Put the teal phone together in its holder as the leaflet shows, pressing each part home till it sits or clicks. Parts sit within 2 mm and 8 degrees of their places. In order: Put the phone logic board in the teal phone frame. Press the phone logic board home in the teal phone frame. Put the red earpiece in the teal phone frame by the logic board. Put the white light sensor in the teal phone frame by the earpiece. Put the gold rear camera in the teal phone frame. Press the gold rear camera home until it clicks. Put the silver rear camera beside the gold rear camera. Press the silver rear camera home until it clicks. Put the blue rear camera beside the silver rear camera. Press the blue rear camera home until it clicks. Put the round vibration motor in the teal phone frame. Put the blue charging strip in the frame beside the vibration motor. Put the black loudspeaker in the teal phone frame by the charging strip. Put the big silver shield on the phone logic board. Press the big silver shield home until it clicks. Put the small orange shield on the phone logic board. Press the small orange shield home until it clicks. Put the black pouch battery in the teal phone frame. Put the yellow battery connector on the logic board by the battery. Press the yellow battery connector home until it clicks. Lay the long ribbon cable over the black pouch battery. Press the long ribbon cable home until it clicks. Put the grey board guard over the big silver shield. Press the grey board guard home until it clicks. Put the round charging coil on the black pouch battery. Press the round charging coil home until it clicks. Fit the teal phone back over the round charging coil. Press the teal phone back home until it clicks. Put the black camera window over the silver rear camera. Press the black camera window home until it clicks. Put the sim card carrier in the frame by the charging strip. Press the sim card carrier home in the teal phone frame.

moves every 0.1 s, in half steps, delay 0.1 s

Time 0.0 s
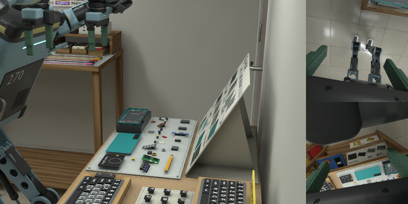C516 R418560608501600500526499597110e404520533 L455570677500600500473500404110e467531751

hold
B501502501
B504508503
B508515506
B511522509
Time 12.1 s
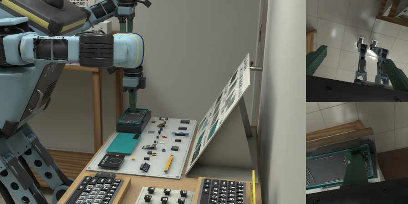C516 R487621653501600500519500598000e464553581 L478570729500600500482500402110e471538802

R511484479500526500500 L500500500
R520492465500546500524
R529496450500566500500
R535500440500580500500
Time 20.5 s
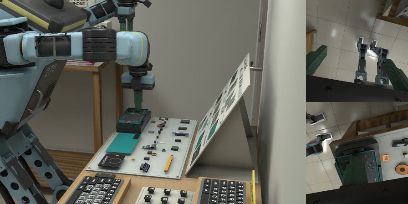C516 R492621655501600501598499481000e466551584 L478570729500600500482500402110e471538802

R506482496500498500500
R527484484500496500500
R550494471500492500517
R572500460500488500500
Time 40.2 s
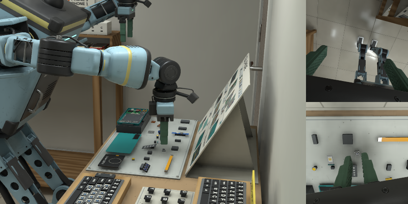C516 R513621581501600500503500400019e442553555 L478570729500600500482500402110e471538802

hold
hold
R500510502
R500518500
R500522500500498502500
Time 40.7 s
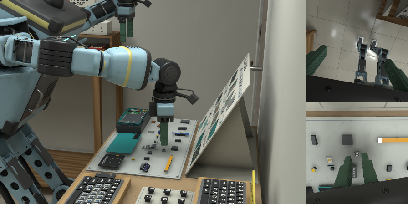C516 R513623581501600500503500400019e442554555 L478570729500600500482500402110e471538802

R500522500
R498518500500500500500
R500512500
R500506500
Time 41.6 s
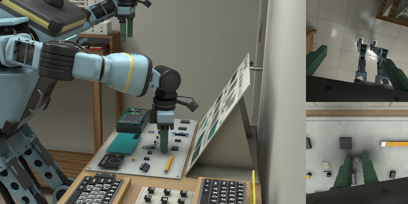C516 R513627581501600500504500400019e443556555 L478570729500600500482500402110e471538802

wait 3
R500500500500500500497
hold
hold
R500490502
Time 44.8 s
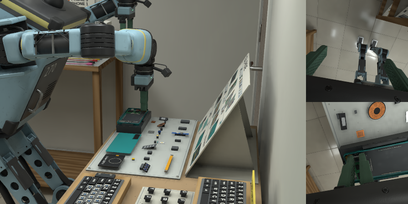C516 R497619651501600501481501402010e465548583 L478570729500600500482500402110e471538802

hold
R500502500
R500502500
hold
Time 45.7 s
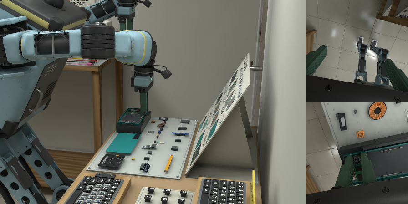C516 R497620651501600501481501402016e465548583 L478570729500600500482500402110e471538802

R500494500
R500496498
R498500498
R498500498
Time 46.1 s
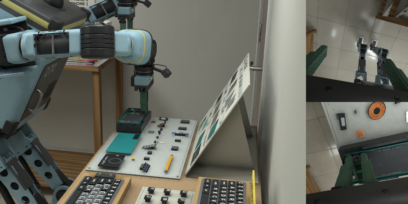C516 R497619651501600501482501402016e465548583 L478570729500600500482500402110e471538802

hold
hold
R500500500500500500484
hold
hold
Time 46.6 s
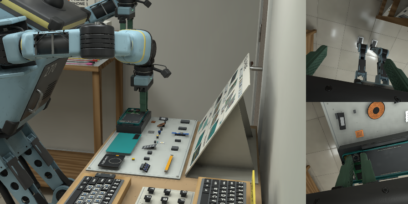C516 R497619651501600501482501402007e465548583 L478570729500600500482500402110e471538802

hold
R500502500
R500508500
R500512500
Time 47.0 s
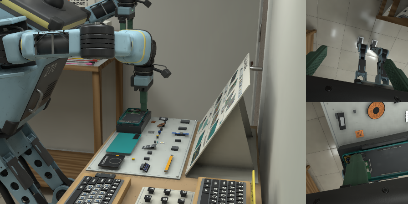C516 R497619651501600501482501402000e465548583 L478570729500600500482500402110e471538802

R500512500
R500514500
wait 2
R500502500
R502492494
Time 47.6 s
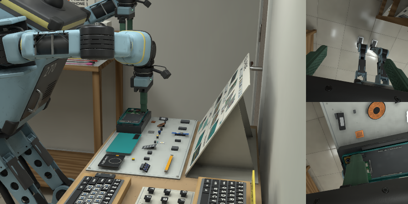C516 R497620651501600501481501402000e465549583 L478570729500600500482500402110e471538802

R511488473
R519488449
R528494424
R533498410498500500517
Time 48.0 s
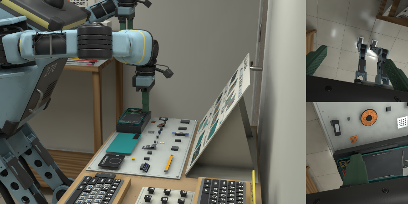C516 R499618645501600501481501402000e463548579 L478570729500600500482500402110e471538802

R535502406e470502458
R533502412500500500500e472500463
R528502426
R521506443
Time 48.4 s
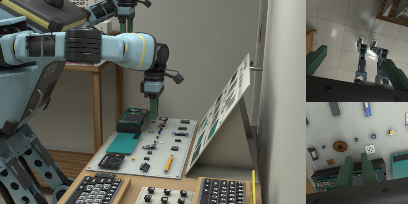C516 R507618625501600500481500402017e456549569 L478570729500600500482500402110e471538802

R514508463
R507508480
R504504492
hold
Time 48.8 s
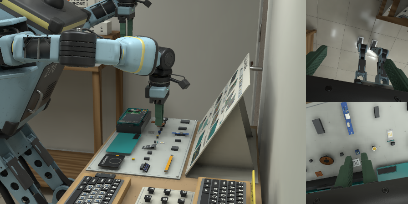C516 R510619616501600500481501402017e454550566 L478570729500600500482500402110e471538802

hold
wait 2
R500508502
R500518502
R500522500
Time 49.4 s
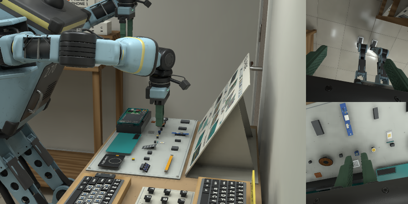C516 R510620616501600500481500402017e454551566 L478570729500600500482500402110e471538802

R500522500
R500518500
R500512500
R500508500
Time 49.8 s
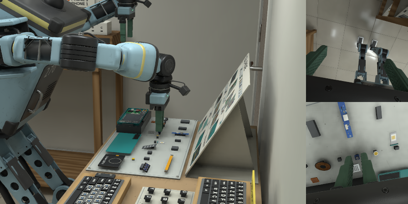C516 R511625616501600500481500402017e454553566 L478570729500600500482500402110e471538802

hold
hold
R500500500500500500490
hold
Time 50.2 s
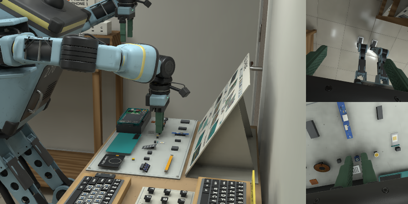C516 R511626616501600500481500402017e454553566 L478570729500600500482500402110e471538802

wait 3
R500500500500500500497
hold
hold
R500492500
R498480504
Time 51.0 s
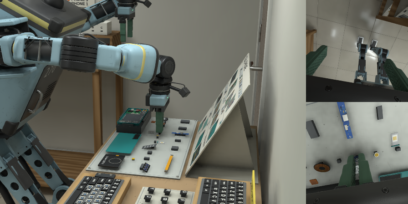C516 R511626616501600500481500402008e454553566 L478570729500600500482500402110e471538802

R493468518
R486464537
R473470562
R464482582e522478531
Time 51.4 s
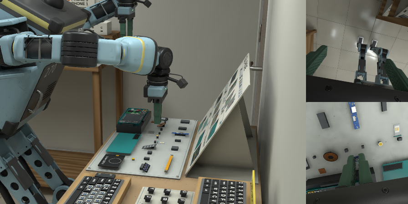C516 R508619622501600500481500402008e455551567 L478570729500600500482501402110e471538802

R463492588
R463498586
R468502572
R477504555
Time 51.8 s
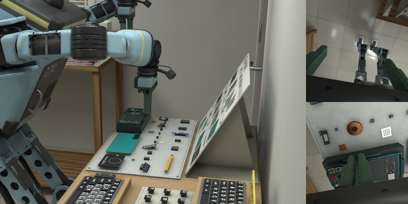C516 R500617641501600500481500402008e460547575 L478570729500600501482501402110e471538802

R484504537
R491504523
hold
R498502502
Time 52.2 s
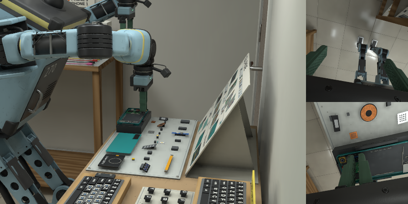C516 R497618648501600500482500402008e463547580 L478570729500600501482501402110e471538802

hold
hold
R502502500
R502506500
R500508500
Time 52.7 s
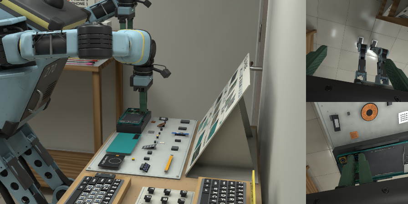C516 R497619648501600500481500402008e463548580 L478570729500600500482500402110e471538802

R500506500
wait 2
R500500500
R500500500500500500506
hold
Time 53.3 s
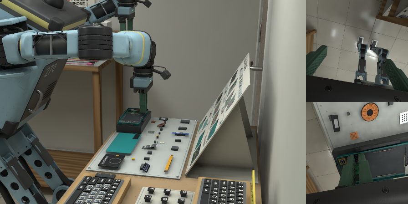C516 R497620648501600500481500402008e464548581 L478570729500600500482500402110e471538802

hold
hold
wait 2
R500496500
R500494500
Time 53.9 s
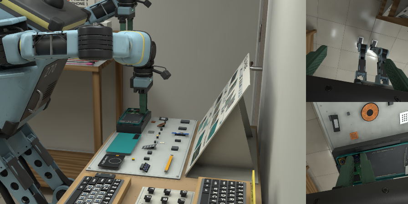C516 R497620648501600500481500402014e464548581 L478570729500600500482500402110e471538802

R498496498
R498500496
R498500496
hold
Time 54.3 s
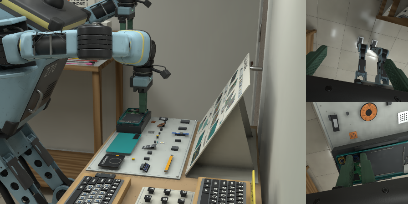C516 R496619647501600500481500402014e463548580 L478570729500600500482500402110e471538802

hold
R500500500500500500486
hold
hold
